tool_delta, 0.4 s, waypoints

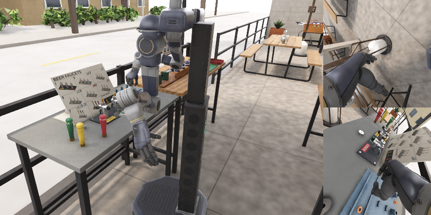R -194 605 1669, 1 100 1, -48 2 -88, 11, tips 17 29 106, 17 65 108, 7 44 74, -10 40 66, -21 39 59. L -11 544 778, 68 69 23, 21 -49 84, 96, tips 15 12 123, 21 -106 124, 4 -106 125, -13 -107 122, -28 -104 102. Base. Camera 682, 1 42 91, 100 -3 0

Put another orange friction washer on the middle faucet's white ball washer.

R489407555501500500500t500500500i500500500m500500500r500500499l500500500 L500500500 B500500500
